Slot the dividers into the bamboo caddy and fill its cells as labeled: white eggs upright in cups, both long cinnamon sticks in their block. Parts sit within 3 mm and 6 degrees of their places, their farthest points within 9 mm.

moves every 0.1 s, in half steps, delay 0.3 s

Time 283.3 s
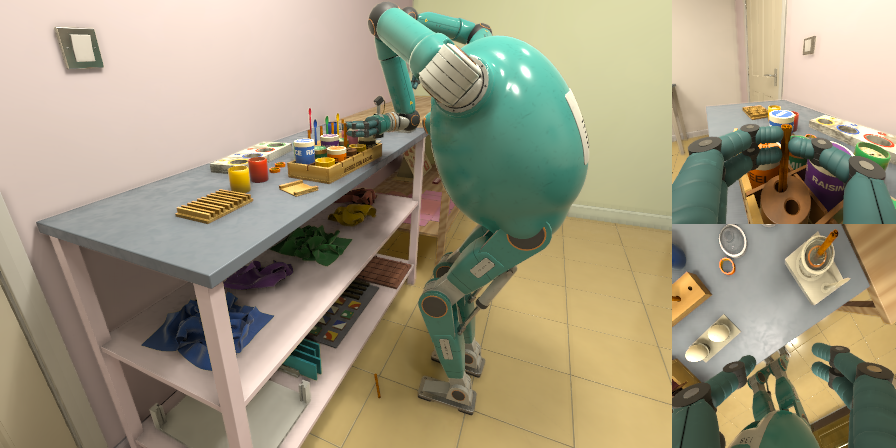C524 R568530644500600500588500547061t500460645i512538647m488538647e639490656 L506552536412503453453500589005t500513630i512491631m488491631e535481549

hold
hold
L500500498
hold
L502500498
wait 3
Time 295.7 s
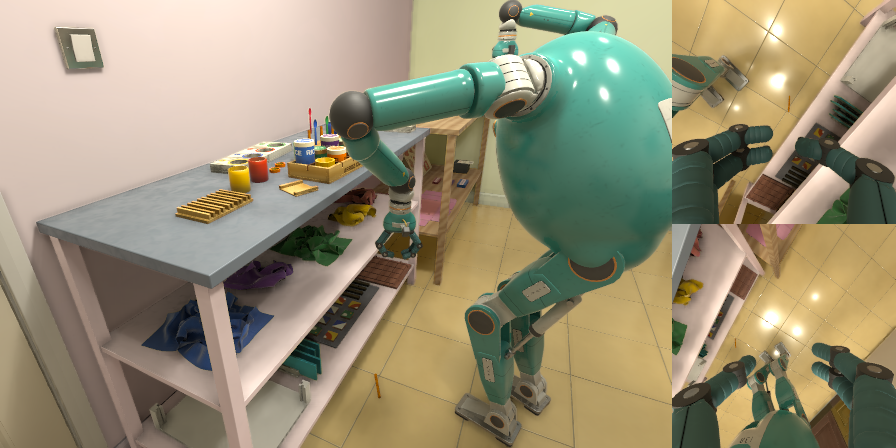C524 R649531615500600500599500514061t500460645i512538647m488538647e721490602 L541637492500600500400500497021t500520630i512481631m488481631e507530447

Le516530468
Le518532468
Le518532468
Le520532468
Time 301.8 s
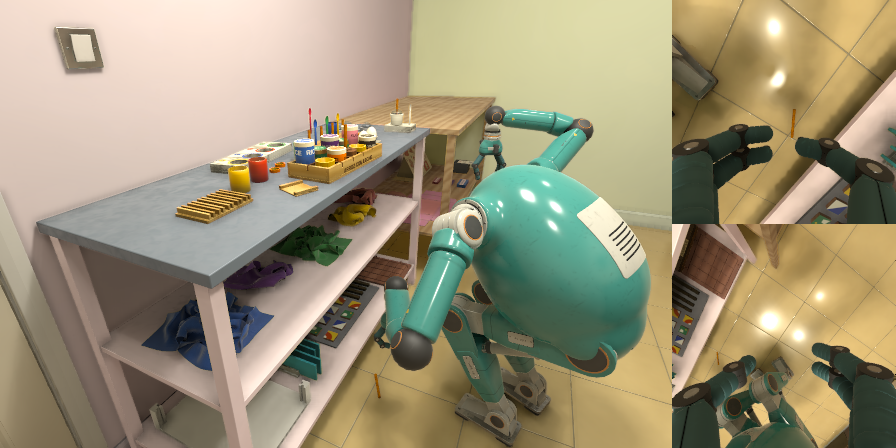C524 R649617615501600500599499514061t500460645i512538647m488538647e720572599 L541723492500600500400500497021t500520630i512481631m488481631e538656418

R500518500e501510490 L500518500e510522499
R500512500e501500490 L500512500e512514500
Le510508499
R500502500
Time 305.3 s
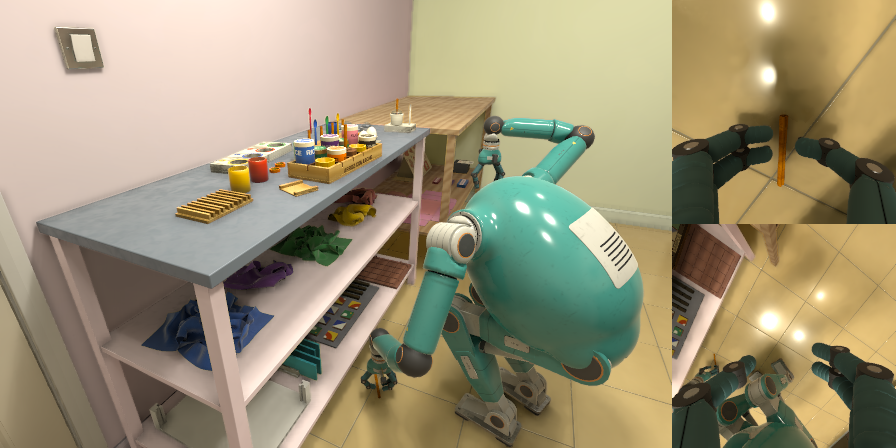C524 R649625615501600500599499514061t500460645i512538647m488538647e720577595 L531784506500600500400500497021t500520630i512481631m488481631e546687443

L500518500
L500512500
L500508500
hold
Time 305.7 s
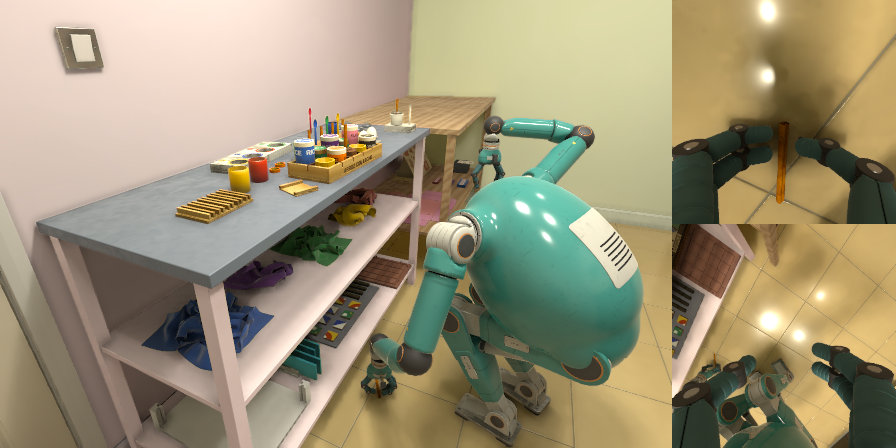C524 R649625615501600500599499514061t500460645i512538647m488538647e720577595 L531789506500600500400500497021t500520630i512481631m488481631e547688446

L500502500
L500502500
hold
hold
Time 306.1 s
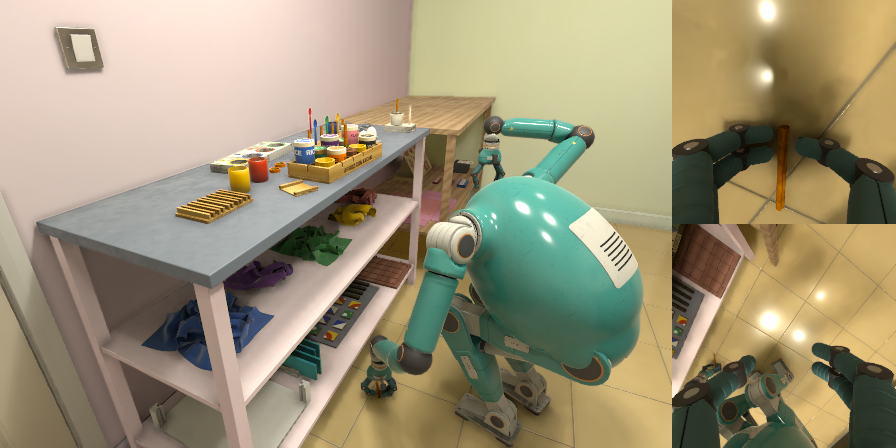C524 R649625615501600500599499514061t500460645i512538647m488538647e720577595 L531791506500600500400500497021t500520630i512481631m488481631e548689447

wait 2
Lt500494500i500505500m500506500
Lm500506500
Li500505499m500506499
Lt500497499i500505499m500506499
Lt500497500i500505500m500506500
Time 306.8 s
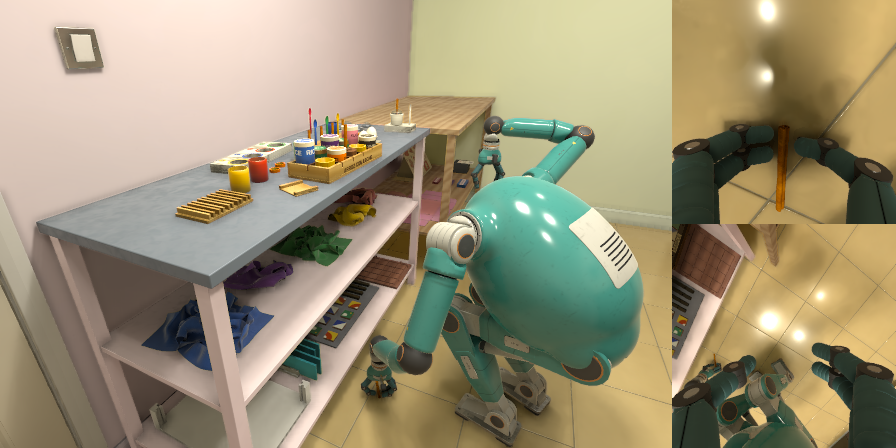C524 R649625615501600500599499514061t500460645i512538647m488538647e720577595 L531791506500600500400500497016t500517630i512483631m488484631e548689447

Lm500505500
Lt500501500i500505501m500500499
Lt500500498i500501499m500502498
Lt500497497i500502498m500503498
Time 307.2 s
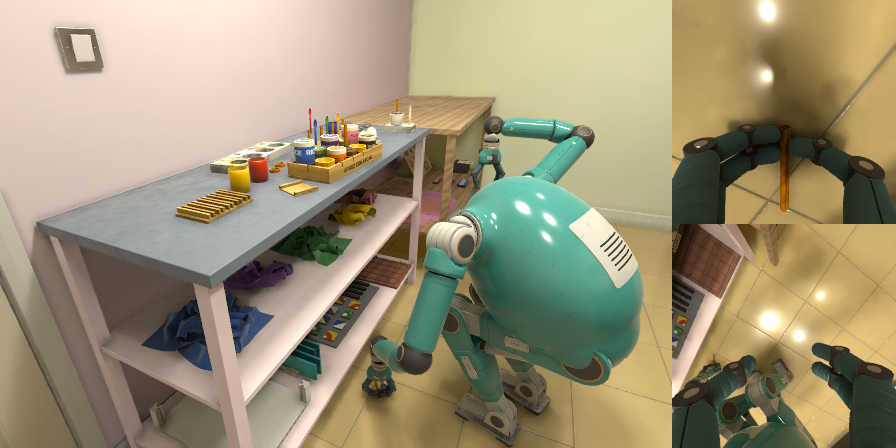C524 R649625615501600500599499514061t500460645i512538647m488538647e720577595 L531791506500600500400500497007t500513630i512488630m488489631e548689447

hold
hold
hold
L500496500t500497499
L500490500
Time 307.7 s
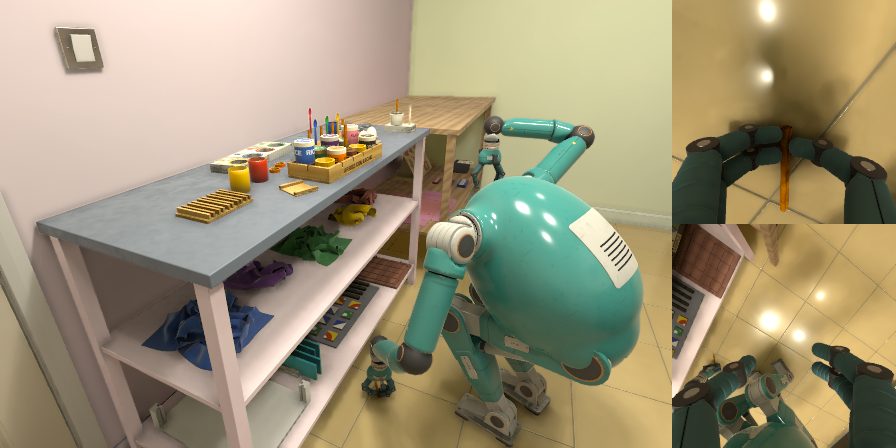C524 R649625615501600500599499514061t500460645i512538647m488538647e720577595 L531791506500600500400500497006t500513629i512490630m488491630e548689447

L500486500
L500484500t500497499i500502500m500504499e489494493
L500482500m500504498
L500480500t500496498
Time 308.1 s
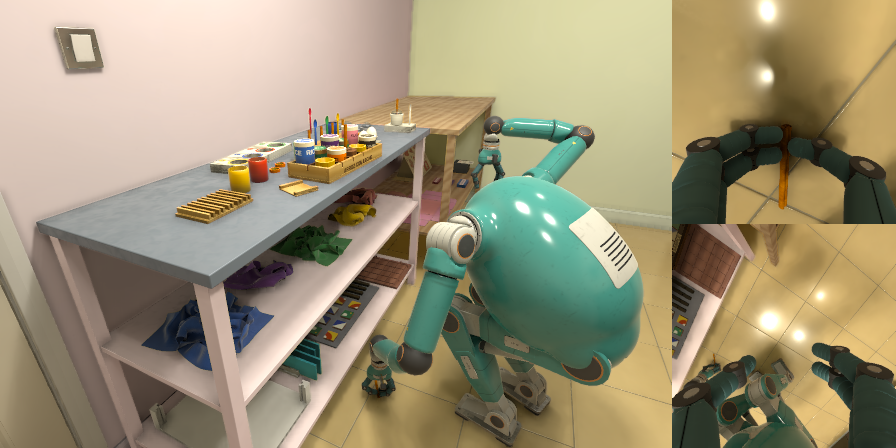C524 R649625615501600500599499514061t500460645i512538647m488538647e720577595 L531790506500600500400500497005t500512629i512491630m488491630e548689447

L500480500i500502499m500504498
L500480500
L500478500
L500480500
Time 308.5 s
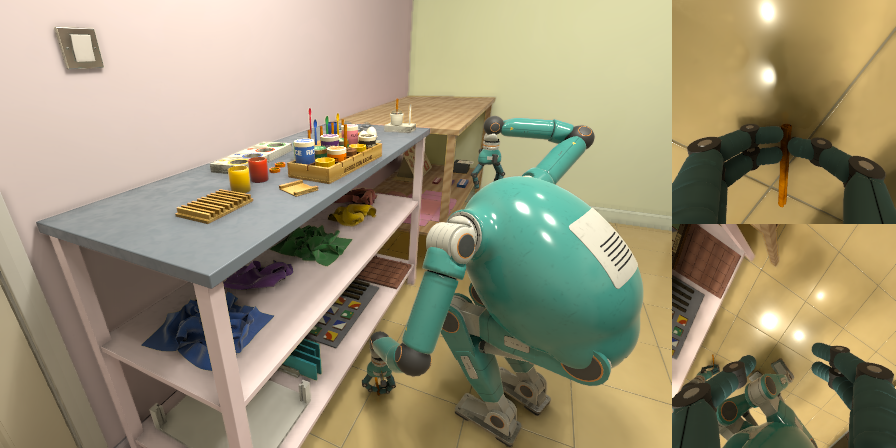C524 R649625615501600500599499514061t500460645i512538647m488538647e720577595 L531786506499600500400499497004t500513630i512491630m488491631e546687445

hold
L500498500
hold
hold
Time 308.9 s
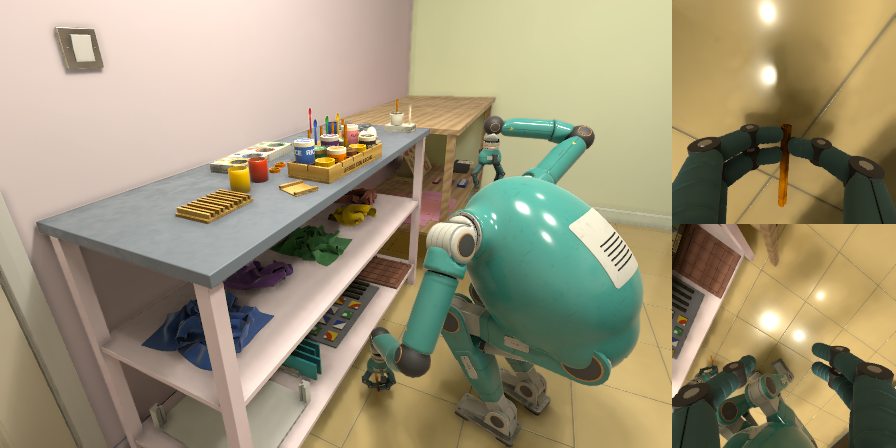C524 R649625615501600500599499514061t500460645i512538647m488538647e720577595 L531781506499600500400500497004t500512630i512491630m488491631e545686442

hold
L507486493
L516472482
L524456473
L529442465
L529434465
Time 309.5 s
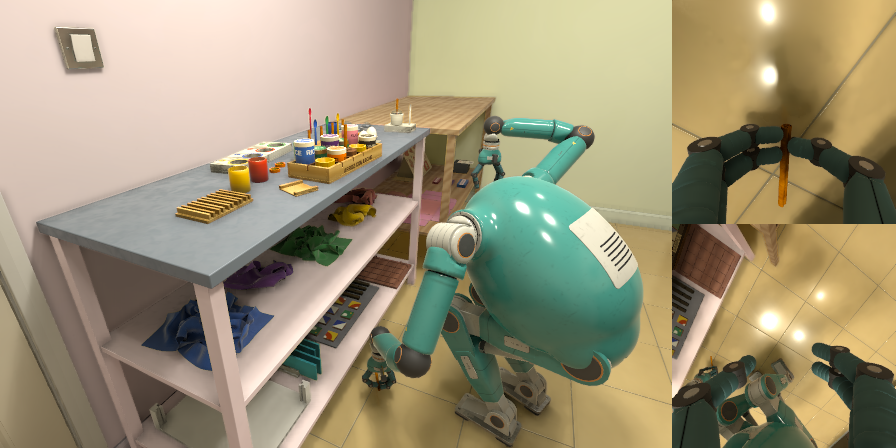C524 R649626615501600500599499514061t500460645i512538647m488538647e720577595 L531780505500600500400500497004t500512630i512491630m488491631e545685441

L526430467
L522426473
L517422476
L514422482
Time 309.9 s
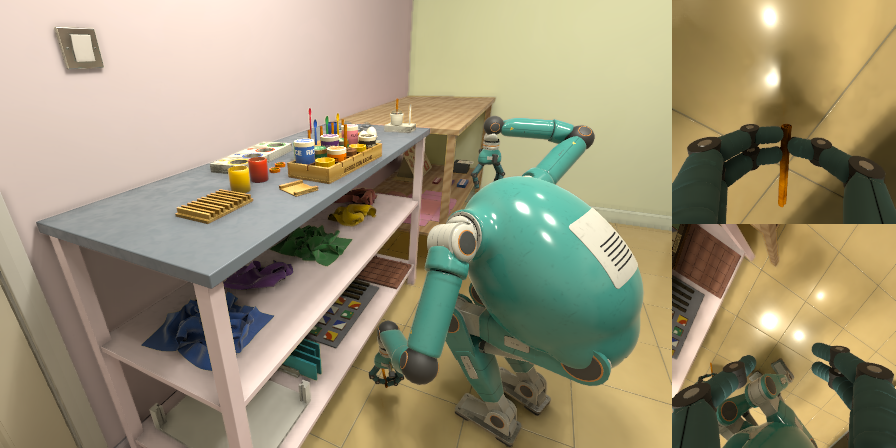C524 R649625615501600500599499514061t500460645i512538647m488538647e720577595 L537768498499600500400499497004t500512630i512491630m488491631e547680430

L510426485e487468474
L507442489t500496498m500505497e486474482
L505462493
L502482496
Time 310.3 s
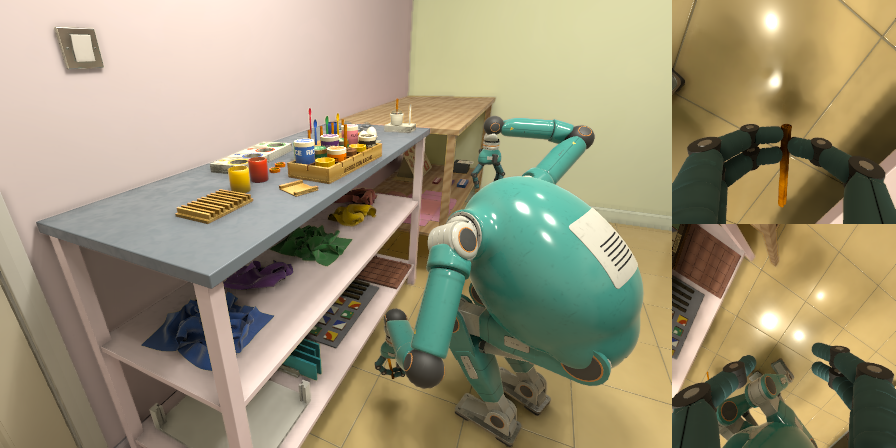C524 R649625615501600500599499514061t500460645i512538647m488538647e720577595 L541751493499600500400499498004t500512630i512491630m488491631e547672421

hold
hold
L500500502
hold
